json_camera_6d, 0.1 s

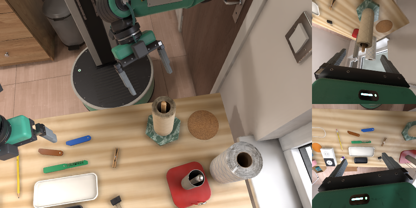R -313 104 561, 2 38 92, 94 -33 11, 110. L -15 -68 638, 40 80 44, 83 -52 19, 110. Camera 852, -2 -38 -92
{"right": {"position": [-0.313, 0.104, 0.561], "rotation": [-0.344, -0.866, 0.364, 0.939, -0.325, 0.113], "gripper": 0.110}, "left": {"position": [-0.015, -0.068, 0.638], "rotation": [-0.383, -0.287, 0.878, 0.832, -0.521, 0.192], "gripper": 0.110}}

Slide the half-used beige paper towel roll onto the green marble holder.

{"done": true}
